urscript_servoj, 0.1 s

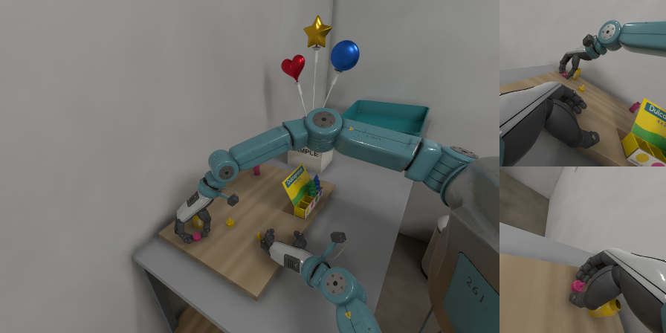R joints 122 36 -124 59 111 -40 4, 732 -304 37, 1 0 -100, 97 24 0, 28, tips 15 25 124, 24 68 125, 6 68 125. L joints 78 0 -86 92 7 -35 137, 489 -265 46, -13 -94 -33, -99 14 0, 52, tips 15 -14 124, 21 -80 125, 4 -80 125. Torso joints 175. Base. Camera 575 215 555, -2 -86 -51, -100 6 -7
servoj([2.1207, 0.6263, -2.1584, 1.0367, 1.9433, -0.7026, 0.0734]) # right
rq_move(181) # right
set_thumb([0.015, 0.025, 0.124]) # right
set_index([0.024, 0.068, 0.125]) # right
set_middle([0.006, 0.068, 0.125]) # right
servoj([1.3595, 0.0086, -1.4927, 1.5987, 0.1287, -0.6146, 2.3874]) # left
rq_move(118) # left
set_thumb([0.015, -0.014, 0.124]) # left
set_index([0.021, -0.080, 0.125]) # left
set_middle([0.004, -0.080, 0.125]) # left
set_torso([0.175])
set_base([0.000, 0.000, 0.0000])

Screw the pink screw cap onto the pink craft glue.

rq_move(201) # right
set_thumb([0.015, 0.029, 0.124]) # right
set_index([0.024, 0.064, 0.125]) # right
set_middle([0.006, 0.063, 0.125]) # right
